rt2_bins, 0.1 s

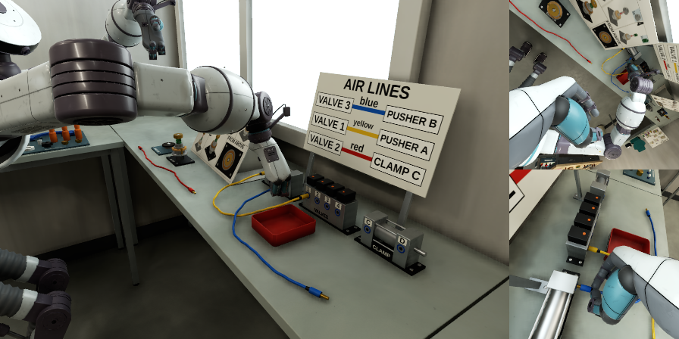R 781 -443 900, 25 40 -88, -11 -89 -43, 0, tips 24 46 134, 28 64 136, 9 56 79. L 559 -140 1321, -19 -98 3, 1 2 100, 25, tips 21 -35 153, 30 -81 155, 6 -81 155. Camera 280 -1184 1320, 47 80 -37, 86 -50 0

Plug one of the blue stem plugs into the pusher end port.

0 131 128 128 128 128 128 255 128 128 128 128 128 128 128 128 128 128 128 128 128 128 128 201 128 128 128 128 128 128 128 128 128
